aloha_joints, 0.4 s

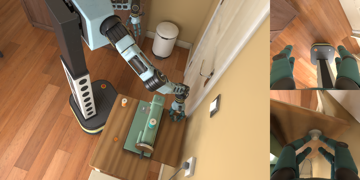R joints 23 63 -61 62 53 -67 46, 298 -606 29, -29 -41 -87, 81 -58 0, 18, tips 19 -17 131, 19 18 131, -19 16 131, -19 -17 131. L joints 23 21 -40 94 31 -97 129, 437 136 120, 0 0 -100, 0 -100 0, 112, tips 19 66 131, 19 -66 131, -19 -66 131, -19 66 131. Torso joints 791. Base. Camera -312 -855 1308, 33 38 -86, 83 -54 8
[0.393, 0.373, -0.706, 1.636, 0.534, -1.701, 2.255, 1.00, 0.019, 0.066, 0.131, 0.019, -0.066, 0.131, -0.019, -0.066, 0.131, -0.019, 0.066, 0.131, 0.399, 1.093, -1.073, 1.077, 0.918, -1.161, 0.806, 0.17, 0.019, -0.017, 0.131, 0.019, 0.018, 0.131, -0.019, 0.016, 0.131, -0.019, -0.017, 0.131, 0.791, 0.000, 0.000, 0.000]

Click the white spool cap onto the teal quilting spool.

[0.393, 0.373, -0.706, 1.636, 0.534, -1.701, 2.255, 1.00, 0.019, 0.066, 0.131, 0.019, -0.066, 0.131, -0.019, -0.066, 0.131, -0.019, 0.066, 0.131, 0.401, 1.091, -1.073, 1.075, 0.917, -1.162, 0.806, 0.09, 0.019, -0.012, 0.131, 0.019, 0.015, 0.131, -0.019, 0.012, 0.130, -0.019, -0.013, 0.131, 0.791, 0.000, 0.000, 0.000]
